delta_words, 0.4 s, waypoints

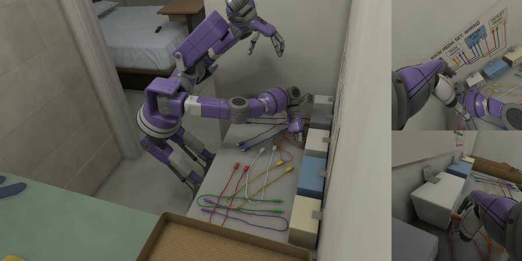R 363 975 1062, 33 94 -13, -37 0 -93, 11, tips 17 28 106, 17 66 108, 6 44 73, -10 40 65. L 193 533 1106, 0 100 0, -92 0 38, 96, tips 15 12 123, 21 -106 124, 4 -106 125, -13 -107 122. Base. Camera 1015, -9 62 78, 99 15 0

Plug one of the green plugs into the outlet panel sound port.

R left 11 up 29 away 5 cw 1 close 1t500499500i500500500m500500501r500500500 L left 1 tipaway 0 B499500500
